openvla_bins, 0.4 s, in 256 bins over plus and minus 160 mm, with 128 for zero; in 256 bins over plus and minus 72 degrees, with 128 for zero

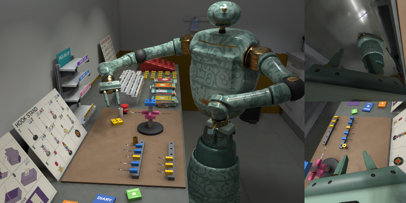R -204 11 1421, 25 91 -34, -94 13 -33, 45. L 307 189 1189, 20 84 51, -63 -28 72, 67. Base. Camera 1549, 0 -92 -38

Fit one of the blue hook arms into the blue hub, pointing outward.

128 128 128 128 128 128 104 128 128 128 128 128 128 155 139 149 112
